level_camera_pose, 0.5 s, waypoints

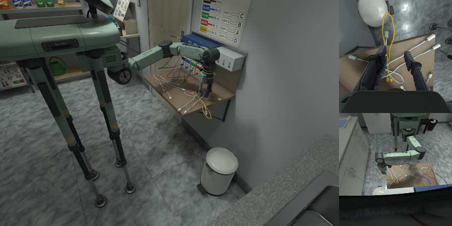R 227 582 904, -1 100 1, -96 -1 -28, 40. Base. Camera 1495, 2 63 78, 100 -2 0
R557646476499600501404499472040 B500500500

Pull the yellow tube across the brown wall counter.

R569656464500600500400500494040
